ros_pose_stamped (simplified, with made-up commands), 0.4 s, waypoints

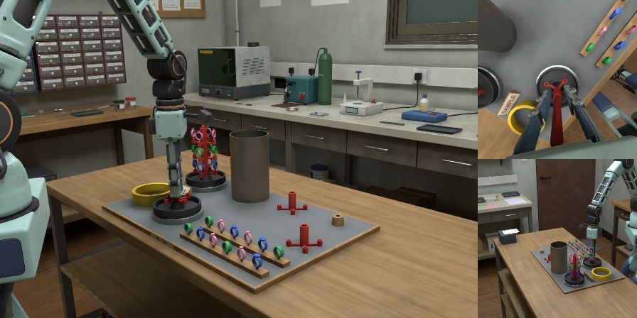R 369 273 87, 0 0 -100, -27 -96 0, 34. Base. Camera 215 -782 429, 27 93 -26, 96 -29 -3
pose: {position: {x: 0.3694, y: 0.2728, z: 0.0872}, orientation: {x: -0.990, y: 0.138, z: -0.002, w: 0.001}}
gripper: {position: 0.0338}
base: {forward: 0.0000, left: 0.0000, turn_left: 0.000}

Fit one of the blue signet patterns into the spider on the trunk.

pose: {position: {x: 0.3840, y: 0.2669, z: 0.1259}, orientation: {x: -0.990, y: 0.138, z: -0.002, w: 0.001}}
base: {forward: -0.0001, left: 0.0000, turn_left: 0.000}
